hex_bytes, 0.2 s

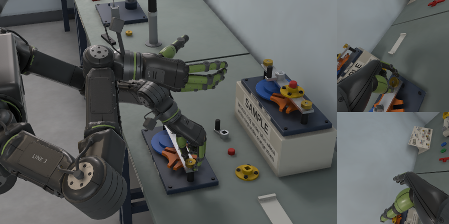R 67 545 1071, 75 -4 66, 65 21 -73, 96, tips 15 -12 123, 21 106 124, 4 106 125, -13 107 122, -28 104 102. L 49 947 1209, 0 100 0, -97 0 25, 5, tips -4 -33 124, 32 -62 125, 6 -44 70, -10 -42 62, -22 -41 56. Base. Camera 1027, -1 54 84, 100 1 0

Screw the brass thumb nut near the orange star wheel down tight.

8008008008008008000008008008008008008008008008008008008008008008007FE7FD802800800800D4B88B8598077787AE800800800800800800800800800800800800800
